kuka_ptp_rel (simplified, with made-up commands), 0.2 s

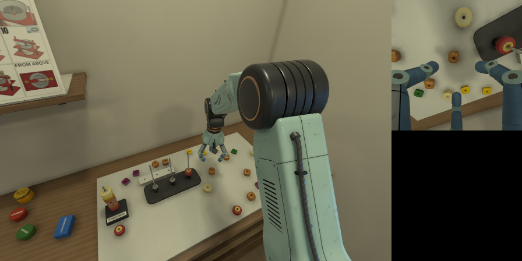R joints 14 27 97 2 51 -48, 494 -125 138, 0 1 -100, 84 54 0, 66, tips 0 -41 147, 36 21 147, -36 20 146. Torso joints 309. Base. Camera 47 172 695, 71 -35 -61, -44 -90 0

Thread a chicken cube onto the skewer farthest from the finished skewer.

PTP_REL {A1 0.46, A2 2.85, A3 1.57, A4 0.16, A5 -4.75, A6 1.07}
GRIP(66.0)
